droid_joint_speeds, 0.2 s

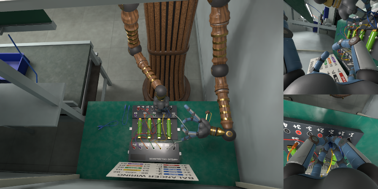R joints -47 -8 18 104 1 -90 -26, 468 -56 76, 11 3 -99, 57 82 8, 6, tips 0 -16 179, 12 -3 182, -1 10 180, -13 1 179. L joints 23 29 -25 60 89 -106 -40, 653 75 303, -27 -94 -20, -78 33 -53, 21, tips 0 20 163, 146 0 157, 0 -20 163, -143 0 160. Torso joints 623. Base. Camera 934 -63 1466, -39 -11 -92, -4 99 -10

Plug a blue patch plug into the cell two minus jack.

[0.00, 0.01, 0.00, -0.02, 0.00, 0.01, 0.00, 1.00, 0.000, 0.014, -0.011, -0.024, 0.000, -0.024, 0.000, -0.024, -0.019, 0.024, 0.000, -0.019, 0.00, 0.00, 0.00, 0.00, 0.00, 0.00, 0.00, 0.89, 0.000, 0.000, 0.000, 0.000, 0.000, 0.000, 0.000, 0.000, 0.000, 0.000, 0.000, 0.000, 0.000, 0.000, 0.000, 0.00]
